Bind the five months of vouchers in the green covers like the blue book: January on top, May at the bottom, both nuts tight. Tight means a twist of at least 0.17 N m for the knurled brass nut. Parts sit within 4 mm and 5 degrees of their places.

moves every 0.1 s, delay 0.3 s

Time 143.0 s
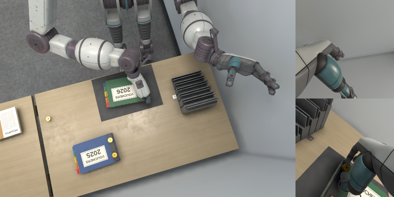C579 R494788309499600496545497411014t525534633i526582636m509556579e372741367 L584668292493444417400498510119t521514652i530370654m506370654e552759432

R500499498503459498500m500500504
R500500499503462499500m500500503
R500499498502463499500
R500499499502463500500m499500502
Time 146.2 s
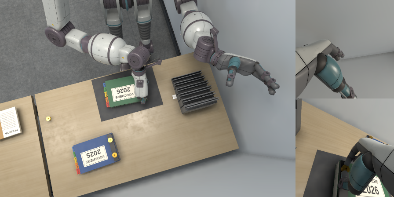C579 R495788310500600498484498401009t525537633i527576635m509556579e395755384 L584668292493444417400498510119t521514652i530370654m506370654e552759432

R499500501500507502500t500499500i500501500
hold
Rt500499500i500501500
Rt501498500i500502500
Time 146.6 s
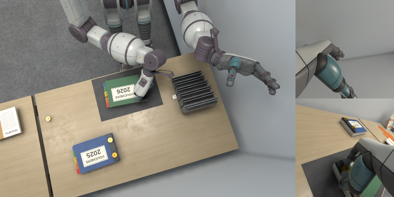C579 R495788310498600497436497423010t524537633i526577635m509556579e417760391 L585668292493444417400498510119t521514652i530370654m506370654e552759432

Rt501497500i500503500
R500500500500499500500
R499501500500496500500t500499500i500503500m500499503
R499501500500490500500t499501500i499502500m500500507
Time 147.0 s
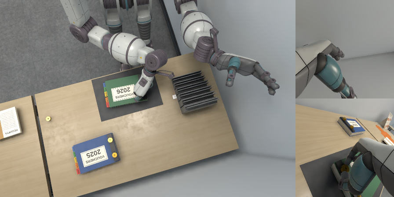C579 R495788310497600497435496424013t525534634i526579635m509556579e418760391 L585668292493444417400498510119t521514652i530370654m506370654e552759432

R499500500500479500500m500500507e468495490
R500499499500467500500m500500507
R499500498500456499500m500500506e434484477
R499500498501448499500m500499506
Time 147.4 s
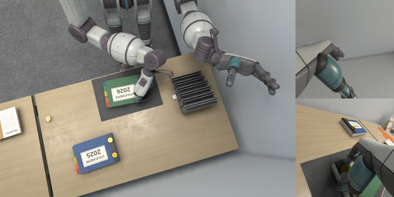C579 R494789310497600497440496420016t525533634i526582635m509555582e415760391 L585668292493444417400498510119t521514652i530370654m506370654e552759432

R499499498501444499500e423468465
R500498498501443498500m500499503
R500499499501444498500e436452453
R500499499502445498500
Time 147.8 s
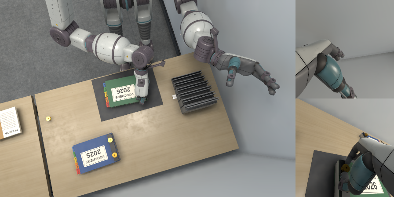C579 R494789310497600496504496400015t524534634i526583635m509555591e384751378 L584668292493444417400498510119t521514652i530370654m506370654e552759432

R501499499502448498500
R501500498502451498500
R501500498502455498500
R500499498502459499500
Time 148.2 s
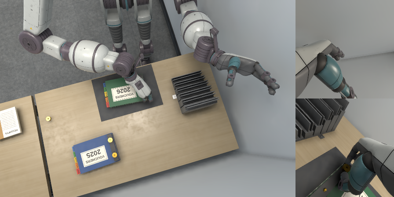C579 R495789309499600496567498425014t524534634i526583635m509554593e367736363 L584668292493444418400498510119t521514652i530370654m506370654e552759432

R500499498503461499500
R501498498503461499500
R502498498502461499500
R502499499502460500500
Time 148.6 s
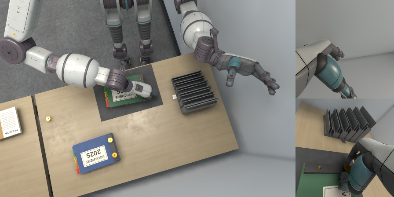C579 R495789309501600498598498480014t524534634i526583635m509554593e360717343 L584668292493444417400498510119t521514652i530370654m506370654e552759432

R502500499502457501500
R503499499502454501500
R503499500501455500500
R503498500501460500500
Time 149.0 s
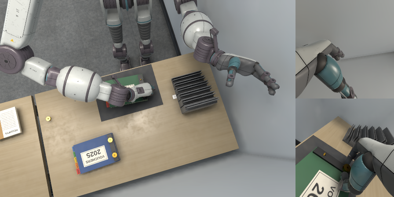C579 R495788309502600501591498542014t524534634i526583635m509554593e371706326 L584668292493444417400498510119t521514652i530370654m506370654e552759432

R502499501501474501500
hold
R500500500
hold
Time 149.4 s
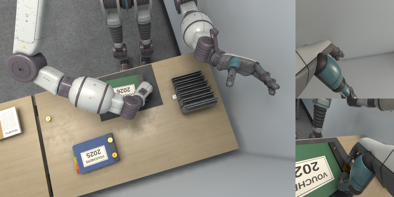C579 R496788309502600503552497585014t524534634i526583635m509554593e386705319 L585668292493444417400498510119t521514652i530370654m506370654e552759432

hold
R501500501
R502499501t500501500i500499500
Rt500505500i501495500
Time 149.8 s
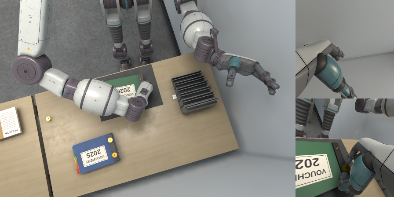C579 R496788309501600503549497587014t524534634i526583635m509554593e387705318 L584668292493444417400498510119t521514652i530370654m506370654e552759432

hold
Ri501495500
Rt500499499i500499499
Rt501507496i501492496m500500497
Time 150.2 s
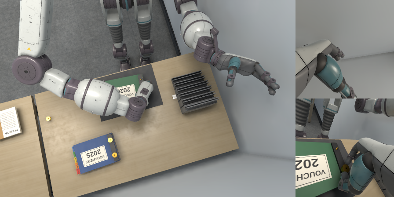C579 R497788309501600503549497587012t524535634i526581635m509554593e387705318 L585668292493444417400498510119t521514652i530370654m506370654e552759432

Rt502515492i503485492m500499496
Rt503521490i504480490
R500500500500501500500m500500496
R499500501500506500500t502522490i503479489m500500496
R497500501500513500500t501521490m500500496
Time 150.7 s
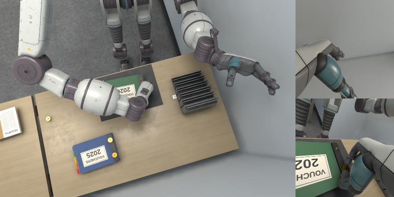C579 R497788309501600503549497587006t524538632i527577634m509554590e387705318 L585668292493444417400498510119t521514652i530370654m506370654e552759432

R497501501500521500500t502520490i502481489m500500496
R498501500500527500500t502519491i504482490m500500496e472502513
R497501501500535500500t502517492i501483491m500500496
R497501501499542500500t503515493i494485492m500500496
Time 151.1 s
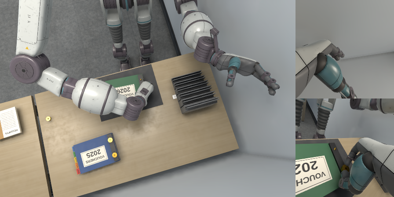C579 R497787309501600503563497578006t524538633i529576635m509554585e382706320 L585668292493444417400498510119t521514652i530370654m506370654e552759432

R498501500499544499500i498485492m500501497
R499501499499541499500t503514494i502486493
R499500499499538499500t502513494i502486493m500502499
R499500499499534499500i502487493
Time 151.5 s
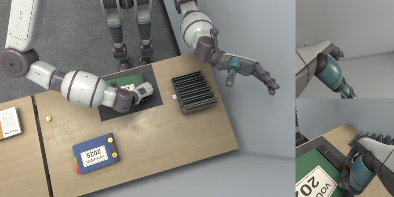C579 R496788309501600502591498541006t524539633i527576635m509554580e372707326 L584668292493444417401498510119t521514652i530370654m506370654e552759433

R499500499499531499500
R500500499499525499500t502513495
R500500499499521499500
R500500499499523500500
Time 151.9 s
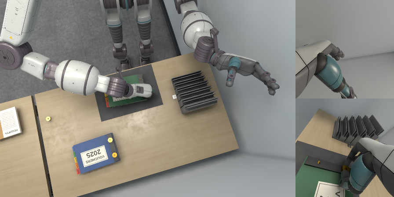C579 R495788309502600500600498491007t524538633i526576635m509556579e362711336 L585668292493444417400498510119t521514652i530370654m506370654e552759432

R500500500499525500500
R500500500499521500500e503520522
R500500499499514500500
R500500499500510500500
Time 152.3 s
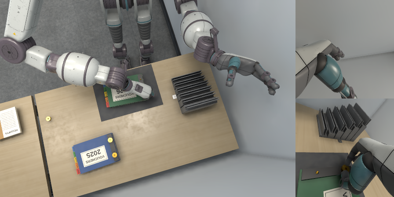C579 R495788309502600499591498459007t524538633i526576635m509556579e360720346 L584668292493444417400498510119t521514652i530370654m506370654e552759432

R500500499500510500500
R500500499500510500500
R500500500499510500500
R500500499499510500500
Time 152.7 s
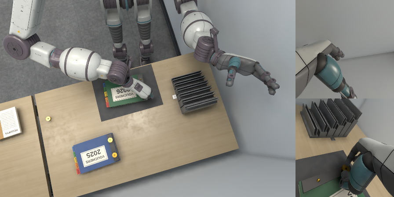C579 R495788309502600499582497442007t524538633i526576635m509556579e361726353 L584668292493444417400498510119t521514652i530370654m506370654e552759432

R500500499500510500500
R500500499500510500500
R500500500500510500500
R500500500500510500500
